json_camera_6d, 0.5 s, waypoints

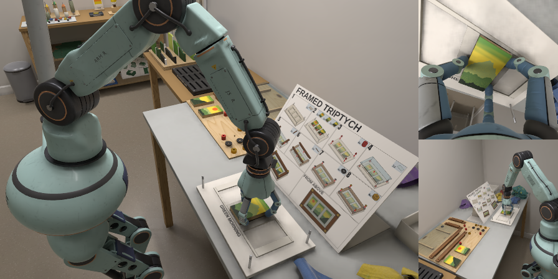R 122 199 810, 1 81 58, 40 53 -75, 70, tips 0 -47 146, 35 22 146, -34 22 146. Base. Camera 1478, -1 -81 -59
{"arm": {"position": [0.122, 0.199, 0.810], "rotation": [0.917, -0.238, 0.320, 0.399, 0.534, -0.745], "gripper": 0.070, "thumb": [0.000, -0.047, 0.146], "index": [0.035, 0.022, 0.146], "middle": [-0.034, 0.022, 0.146]}, "base": [0.000, 0.000, 0.000]}

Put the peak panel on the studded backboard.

{"arm": {"position": [0.122, 0.202, 0.813], "rotation": [0.923, -0.233, 0.306, 0.384, 0.539, -0.750], "gripper": 0.069, "thumb": [0.000, -0.041, 0.147], "index": [0.039, 0.018, 0.148], "middle": [-0.039, 0.018, 0.148]}, "base": [0.000, 0.000, 0.000]}
